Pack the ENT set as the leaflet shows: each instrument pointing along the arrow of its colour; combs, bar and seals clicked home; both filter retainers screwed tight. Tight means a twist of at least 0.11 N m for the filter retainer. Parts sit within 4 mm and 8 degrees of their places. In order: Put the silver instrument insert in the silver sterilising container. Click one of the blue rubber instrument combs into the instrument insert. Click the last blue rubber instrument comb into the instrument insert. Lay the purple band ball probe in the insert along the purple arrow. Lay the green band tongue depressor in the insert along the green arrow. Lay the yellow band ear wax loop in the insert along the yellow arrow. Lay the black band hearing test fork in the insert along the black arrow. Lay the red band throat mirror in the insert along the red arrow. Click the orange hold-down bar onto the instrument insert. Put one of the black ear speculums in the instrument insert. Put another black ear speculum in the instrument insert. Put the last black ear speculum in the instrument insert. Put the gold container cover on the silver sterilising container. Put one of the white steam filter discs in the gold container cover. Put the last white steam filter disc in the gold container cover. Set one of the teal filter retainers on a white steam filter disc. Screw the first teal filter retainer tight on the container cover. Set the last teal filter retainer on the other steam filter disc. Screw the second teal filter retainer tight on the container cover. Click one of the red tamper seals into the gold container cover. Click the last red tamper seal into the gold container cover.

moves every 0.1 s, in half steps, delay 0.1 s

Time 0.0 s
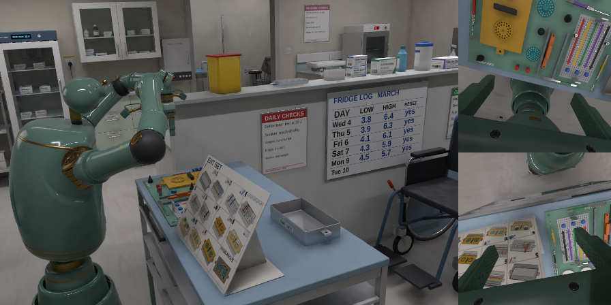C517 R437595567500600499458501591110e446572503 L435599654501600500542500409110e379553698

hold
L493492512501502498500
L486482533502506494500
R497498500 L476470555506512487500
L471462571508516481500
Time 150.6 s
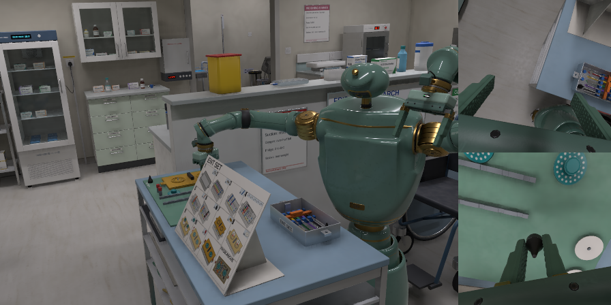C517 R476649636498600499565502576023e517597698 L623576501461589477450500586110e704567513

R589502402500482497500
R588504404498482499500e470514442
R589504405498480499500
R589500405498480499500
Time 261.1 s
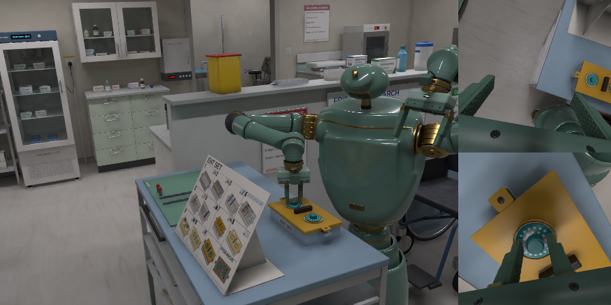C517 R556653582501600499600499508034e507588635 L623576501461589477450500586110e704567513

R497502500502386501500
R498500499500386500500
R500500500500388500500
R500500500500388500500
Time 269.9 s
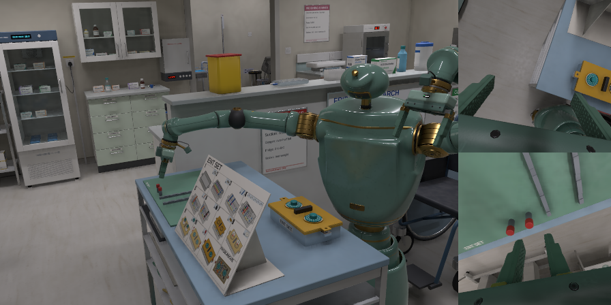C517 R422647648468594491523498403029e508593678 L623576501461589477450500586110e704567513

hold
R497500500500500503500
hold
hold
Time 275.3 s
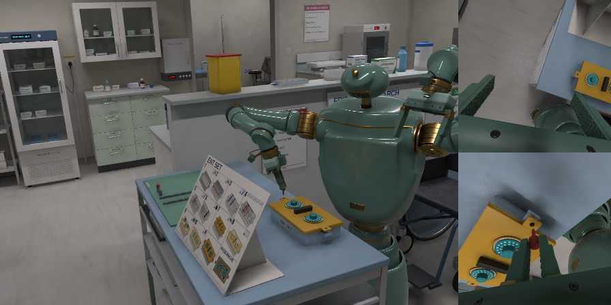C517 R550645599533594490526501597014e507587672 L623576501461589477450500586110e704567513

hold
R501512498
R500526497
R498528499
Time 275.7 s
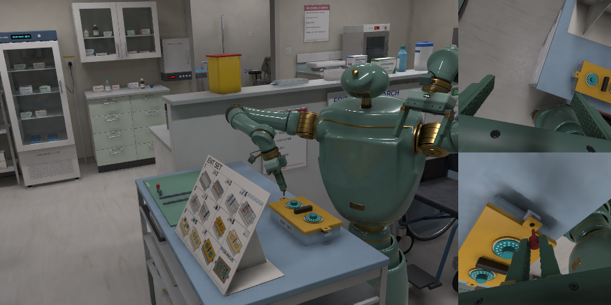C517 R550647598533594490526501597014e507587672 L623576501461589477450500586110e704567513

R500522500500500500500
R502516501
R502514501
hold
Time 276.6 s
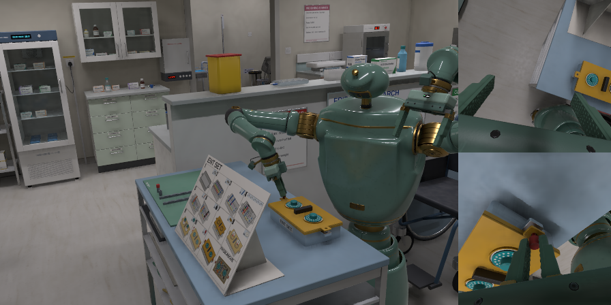C517 R550652598533594490526501597014e506590671 L623576501461589477450500586110e704567513

R502472501
R502472501
R500476500
R500484500
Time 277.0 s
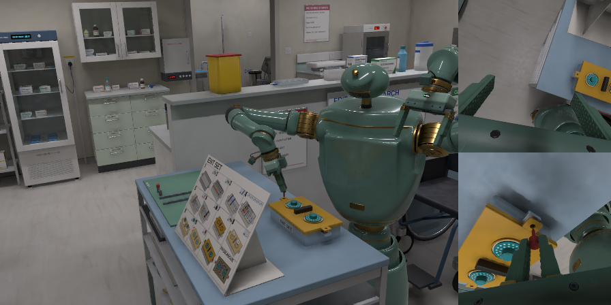C517 R550646598533594490526501597014e507588671 L623576501461589477450500586110e704567513

hold
R500498500
hold
hold
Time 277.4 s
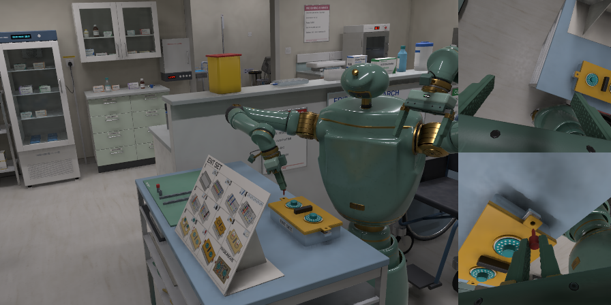C517 R550645598533594490526501597014e507587671 L623576501461589477450500586110e704567513

hold
R502512501
R502526501
R500530500
R499524502
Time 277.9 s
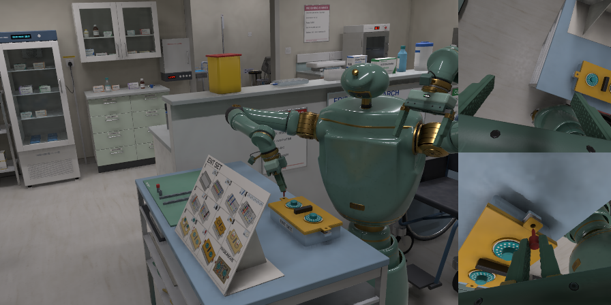C517 R550648598533594490526501597014e506588671 L623576501461589477450500586110e704567513

R500516503
R502512501
R502510501
Re500496497
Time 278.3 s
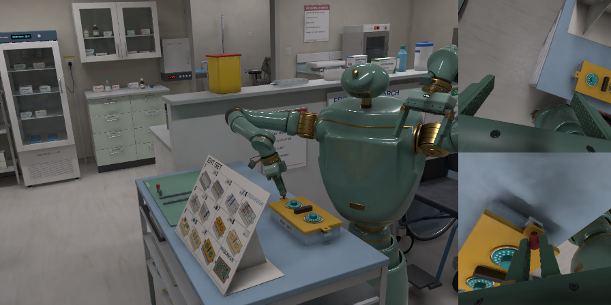C517 R550651598533594490526501597014e506590671 L623576501461589477450500586110e704567513

hold
hold
R502508501
R502516501
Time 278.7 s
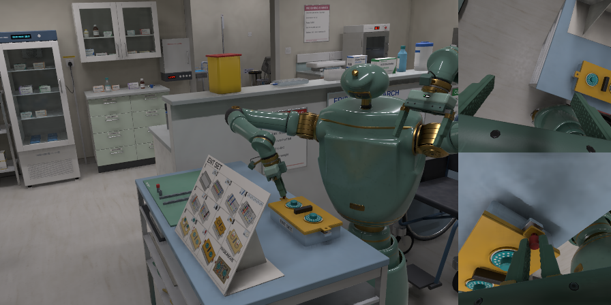C517 R550652598533594490526501597014e506590671 L623576501461589477450500586110e704567513

R502520501
R502520501
R502514501
hold
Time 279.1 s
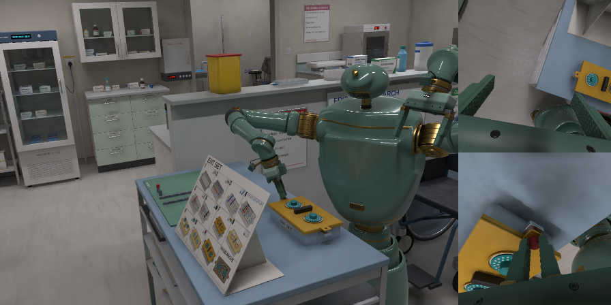C517 R550654598533594490526501597014e506590671 L623576501461589477450500586110e704567513

R502506501
R502502501
R502498501
R502496501
hold
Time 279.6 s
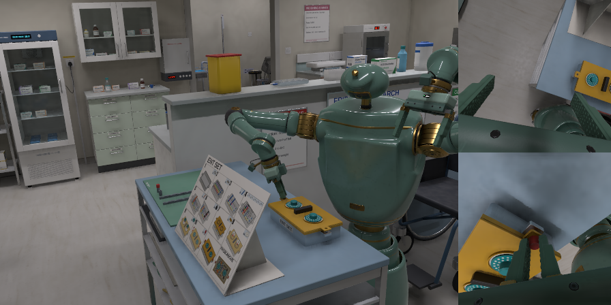C517 R550654598533594490526501597014e506590671 L623576501461589477450500586110e704567513

hold
hold
hold
hold
R502498501
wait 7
R502498501500500500510
hold
hold
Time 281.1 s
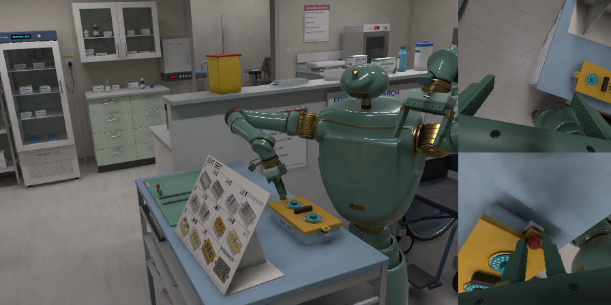C517 R550654598533594490526501597024e506590670 L623576501461589477450500586110e704567513

R500500500
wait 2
R500496500
R500480500
R495460503500502500500
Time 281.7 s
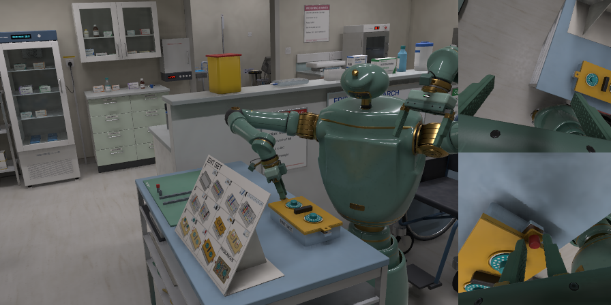C517 R550653598533594490526501597024e506590670 L623576501461589477450500586110e704567513

R472448513500512500500
R443448526501526498505
R419468537500538497500
R402488544500546497500
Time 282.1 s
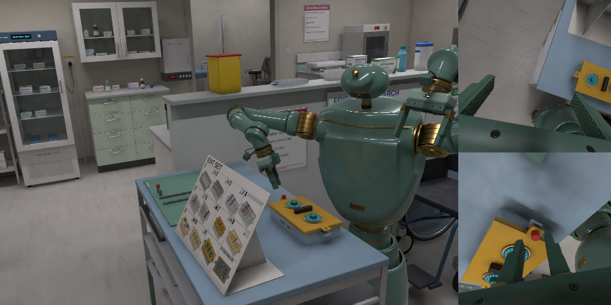C517 R542643602532594486538501592029e508590678 L623576501461589477450500586110e704567513

R397500545501550498500
R398502544502554501500
R399502542500556500500
R401504543500558500500
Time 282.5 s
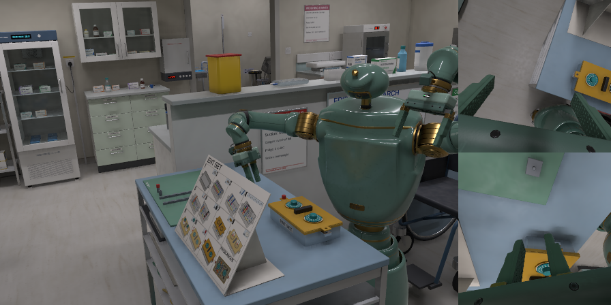C517 R521643610526593475569501572029e515598694 L623576501461589477450500586110e704567513

R402504542500560500500
R402502542500562500500e526524529
R403502540500564500500e520522524
R403502540500564500500e518518519
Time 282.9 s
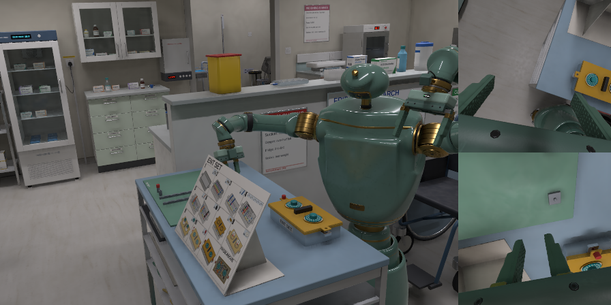C517 R500643619514593465593500537029e521603703 L623576501461589477450500586110e704567513

R405504541502564501500
R405502541500566503500
R404502543499566502500
R404502543499566502500
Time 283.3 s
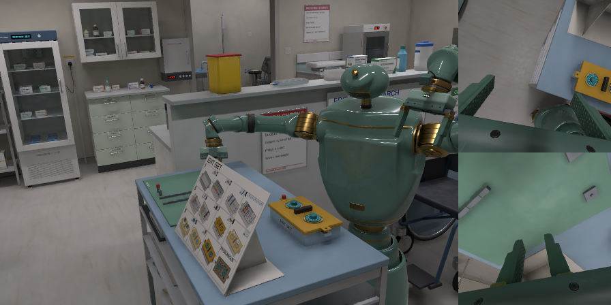C517 R480643627497592462600499492029e524605706 L623576501461589477450500586110e704567513

R402502544499564502500
R404502546500564503500e493500489
R403500547500564503500
R400500548500562503500
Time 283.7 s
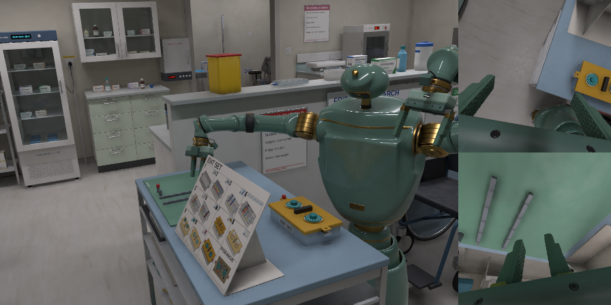C517 R460644636481592466586499449029e523605705 L623576501461589477450500586110e704567513

R400500548500560503500
R399500549500558503500
R396500552501558506500
R396500552501554506500
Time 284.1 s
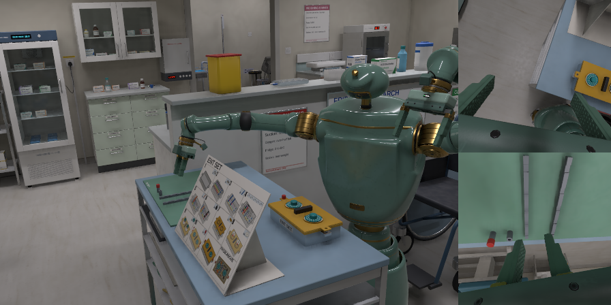C517 R439644646468592476557498418029e519601700 L623576501461589477450500586110e704567513

R399506552502548504500
R404512549502542504500
R431528534502532504500
R464538519502522504500
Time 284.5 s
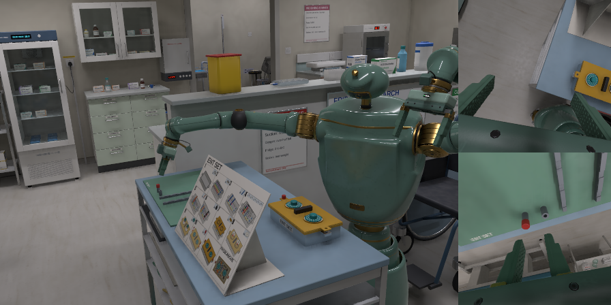C517 R419646656461591487528498404029e511596686 L623576501461589477450500586110e704567513

R487528510502512504500
hold
R499500502
hold
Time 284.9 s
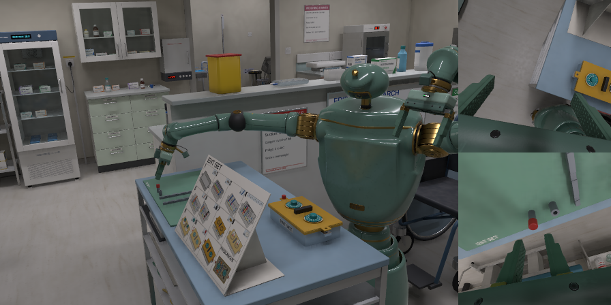C517 R417651658459591491521499402029e509596682 L623576501461589477450500586110e704567513

hold
hold
hold
R503516500e498498499
R503534500498500499500e498502496
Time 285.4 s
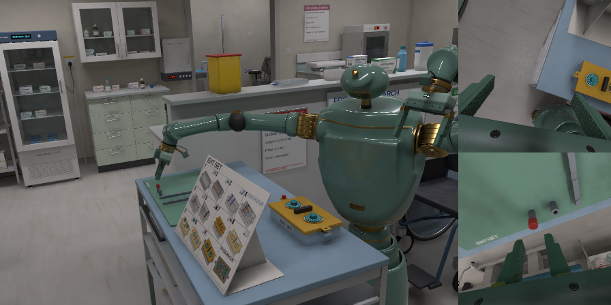C517 R416651658459591491521499402029e509596681 L623576501461589477450500586110e704567513

R503538500
R500532500
R500522500
R502514501
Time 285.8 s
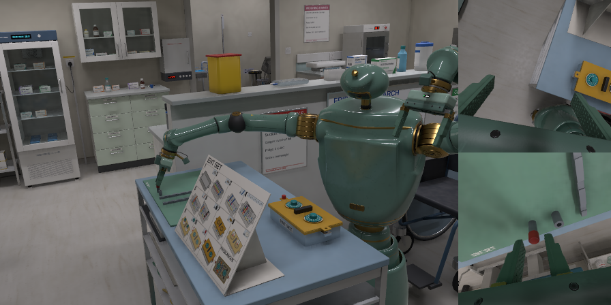C517 R417659658460591490521499402029e508597680 L623576501461589477450500586110e704567513

R502506501
R500502500
hold
R500498500500500500471
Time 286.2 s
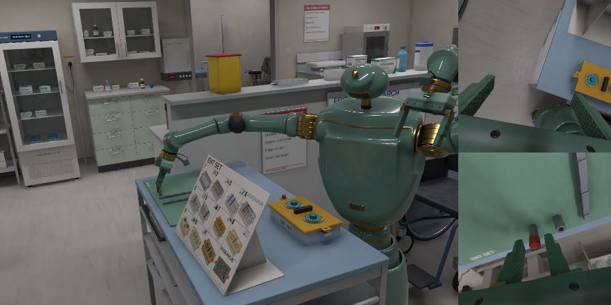C517 R417661658460591490521499402029e508598680 L623576501461589477450500586110e704567513

hold
hold
hold
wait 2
R502472501
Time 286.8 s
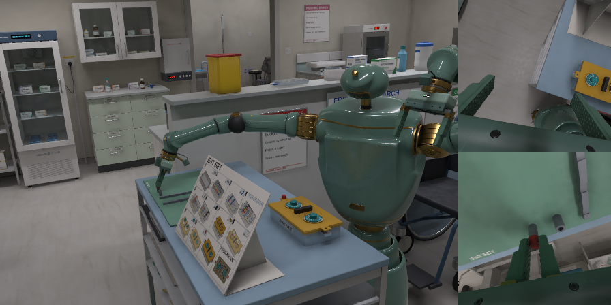C517 R417660658460591490521499402014e508598680 L623576501461589477450500586110e704567513

R503442500
R509410495
R520396485500498500500
R550416463501496498500
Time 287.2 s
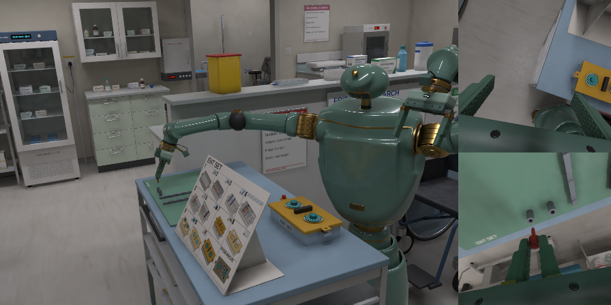C517 R418647657459591490521498402014e509596682 L623576501461589477450500586110e704567513

R580448439501494498500
R600478424500492500500
R608494417500490497500
R611500417500490497500
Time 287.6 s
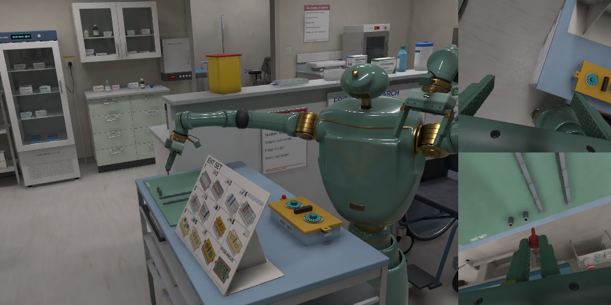C517 R434637644459590489525499403014e514596692 L623576501461589477450500586110e704567513

R609500416500490497500
R612502416500488497500
R612502416500486497500
R612502416500486497500
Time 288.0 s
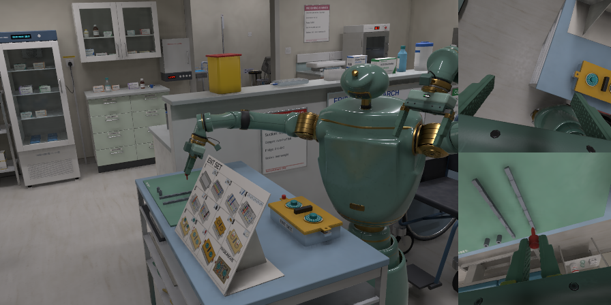C517 R457637627460591486533499405014e516598696 L623576501461589477450500586110e704567513

R609502416500486497500
R609500416500486497500e482472465 Le500502500
R612500416500486497500
R611498417500486497500
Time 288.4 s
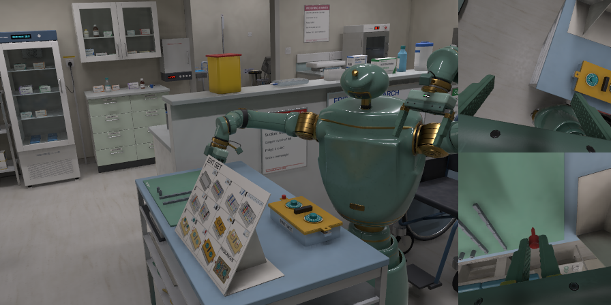C517 R479637610462591482541499409014e514596691 L623576501461589477450500586110e704567513

R613504417500486497500
R612502416500486497500
R612502416498486499500e483444407
R612500416498486499500e489442396
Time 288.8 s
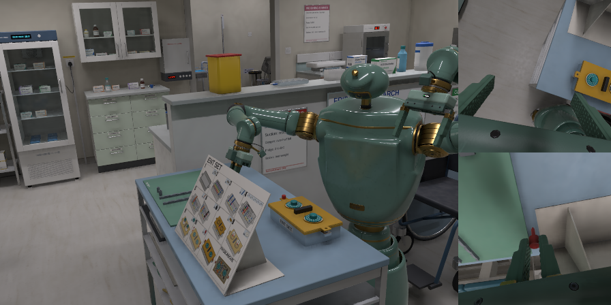C517 R502637592465591479550499413014e508587678 L623576501461589477450500586110e704567513

R613500417500486497500
R613502417500486497500
R612500416501486498500
R613500417500486497500
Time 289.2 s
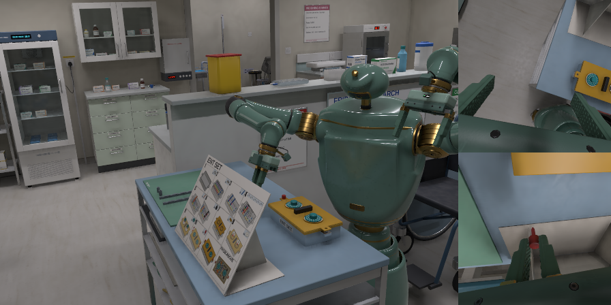C517 R524637575467591476558499418014e507576654 L623576501461589477450500586110e704568513

R613500417498486499500
R613502417498486499500
R613502417500488497500
R615502418500490497500
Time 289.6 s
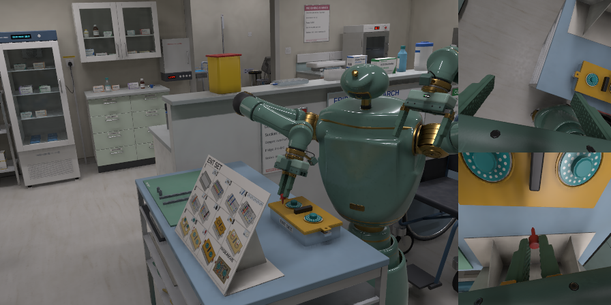C517 R547637558469591473565500424014e515568628 L623576501461589477450500586110e704568513

R615502418498490499500
R610510422498490499500
R599520431498492499500
R569538453498494499500
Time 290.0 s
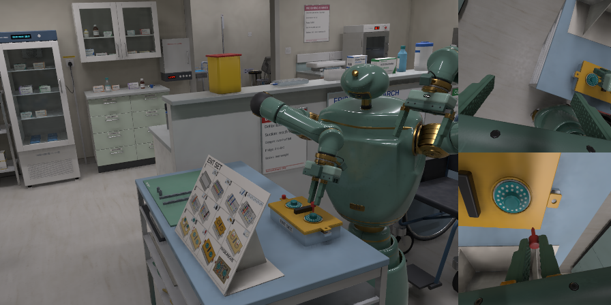C517 R569638541471591472570500428014e531565605 L624576501461589477450500586110e704568513

R536548478
R512536494500498497500
hold
R502502501
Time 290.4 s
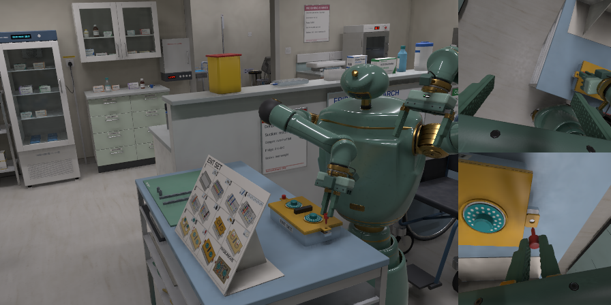C517 R575645536473592471571499430014e538570596 L623576501461589477450500586110e704568513

hold
hold
hold
R500514500e498514496
R500526500e495522493
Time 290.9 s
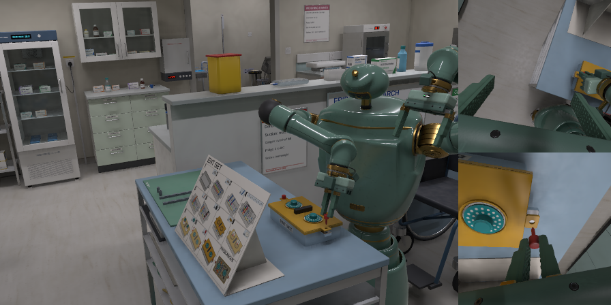C517 R576645536473592471571499430014e538571596 L623576501461589477450500586110e704568513

R499528502e495524493
R499524502e497518495
R499516502
R502512501
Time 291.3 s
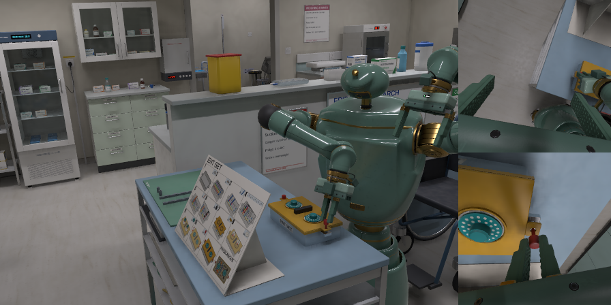C517 R575651536473592471571499430014e537575594 L623576501461589477450500586110e704568513

hold
hold
hold
R499508502
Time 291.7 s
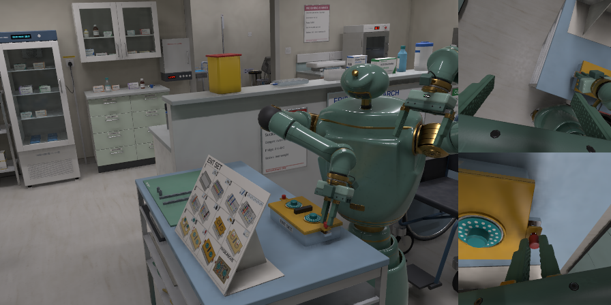C517 R575652536473592471571499430014e537576594 L623576501461589477450500586110e704568513

R499516502
R499520502
R499522502
hold
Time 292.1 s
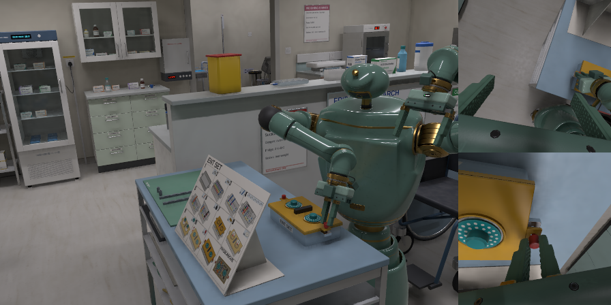C517 R576653536473591470571498430014e537577594 L624576501461589477450500586110e704568513

hold
R499508502
R499504502
R499500502
R499498502
